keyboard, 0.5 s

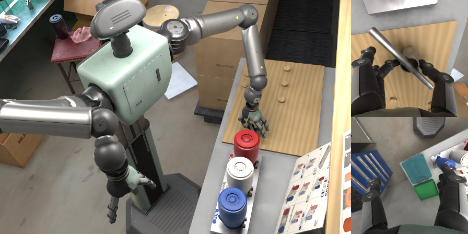R -249 932 481, -1 100 0, 64 0 77, 126, tips 0 -75 145, 23 74 147, 0 74 147, -23 74 147. L 199 1437 1099, -1 100 0, -87 0 49, 35, tips 0 28 144, 23 -78 145, 0 -25 146, -23 -78 145. Base. Camera 2300, -10 76 64, 99 12 0

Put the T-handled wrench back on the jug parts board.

L> r60 z8 thumb 0 7 0 index 0 -6 -2 middle 0 -10 1 ring 0 -6 -3
